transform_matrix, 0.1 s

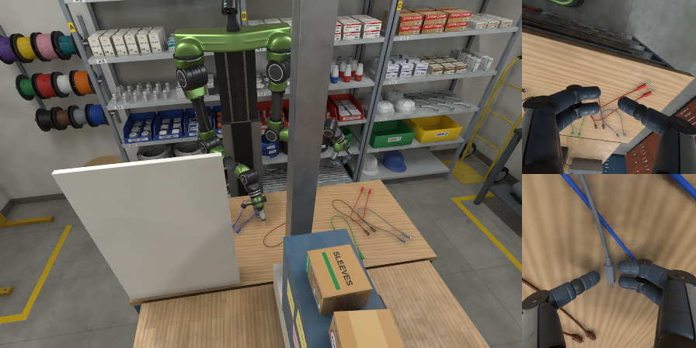R 479 47 1, -4 12 -99, -98 -21 1, 22, tips 0 -20 129, 12 19 130, -12 19 131. L 304 521 151, 23 4 -97, -17 99 0, 21, tips 0 20 129, 12 -19 131, -12 -19 131. Base. Camera 1505 -45 1113, -78 8 -63, 13 99 -3
right matrix: 0.203 -0.979 -0.036 0.479 -0.972 -0.205 0.115 0.047 -0.120 0.012 -0.993 0.001; gripper: 0.022; thumb: 0.000 -0.020 0.129; index: 0.012 0.019 0.130; middle: -0.012 0.019 0.131
left matrix: -0.959 -0.170 0.228 0.304 -0.166 0.985 0.035 0.521 -0.230 -0.004 -0.973 0.151; gripper: 0.021; thumb: 0.000 0.020 0.129; index: 0.012 -0.019 0.131; middle: -0.012 -0.019 0.131
base: 0.000 0.000 0.000

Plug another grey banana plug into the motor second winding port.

right matrix: 0.202 -0.979 -0.035 0.481 -0.972 -0.205 0.116 0.039 -0.120 0.011 -0.993 -0.002
